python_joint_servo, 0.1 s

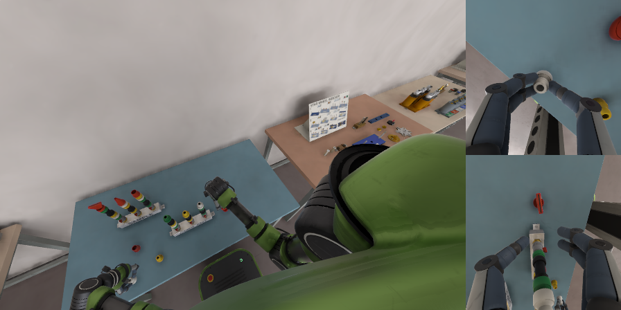R joints -23 -8 112 -8 -73 -163, 419 -86 967, -14 0 -99, -98 -12 14, 44, tips 0 -31 145, 12 30 146, -12 30 146. L joints 50 -14 97 32 -89 77, 289 410 849, -8 11 -99, 64 -76 -13, 13, tips 0 15 143, 12 -16 146, -12 -16 146. Torso joints 789. Base. Camera 100 -32 1788, 55 -26 -79, -43 -90 0
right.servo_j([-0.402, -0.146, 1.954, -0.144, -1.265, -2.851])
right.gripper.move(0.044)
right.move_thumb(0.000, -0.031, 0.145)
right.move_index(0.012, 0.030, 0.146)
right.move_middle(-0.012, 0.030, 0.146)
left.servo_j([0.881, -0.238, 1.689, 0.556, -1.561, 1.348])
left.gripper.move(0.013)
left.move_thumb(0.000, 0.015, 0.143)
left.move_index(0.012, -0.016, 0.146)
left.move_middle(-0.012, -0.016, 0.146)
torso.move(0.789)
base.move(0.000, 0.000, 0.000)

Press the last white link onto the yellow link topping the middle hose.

right.servo_j([-0.313, -0.193, 1.845, -0.101, -1.096, -2.942])
right.gripper.move(0.045)
right.move_middle(-0.012, 0.031, 0.146)
left.servo_j([0.859, -0.267, 1.871, 0.562, -1.676, 1.457])
left.gripper.move(0.000)
left.move_thumb(0.000, -0.010, 0.131)
left.move_index(0.012, 0.006, 0.137)
left.move_middle(-0.012, 0.006, 0.137)
